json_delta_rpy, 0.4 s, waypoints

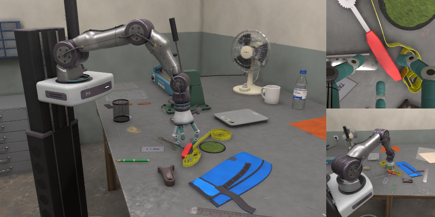R 501 102 905, 9 2 -100, 63 -77 4, 52, tips 0 -33 124, 28 16 123, -28 16 123. Camera 911 -846 1386, -44 84 -32, 88 47 -1

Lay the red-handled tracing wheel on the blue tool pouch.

{"arm": {"position": {"x": -0.1, "y": 0.1, "z": -36.1}, "rotation": {"roll": 0.2, "pitch": -0.3, "yaw": -0.5}, "grip": 0.44, "index": {"index_x": 0.4, "index_y": -0.1, "index_z": 0.1}, "middle": {"middle_x": -0.4, "middle_y": -0.1, "middle_z": 0.1}}}
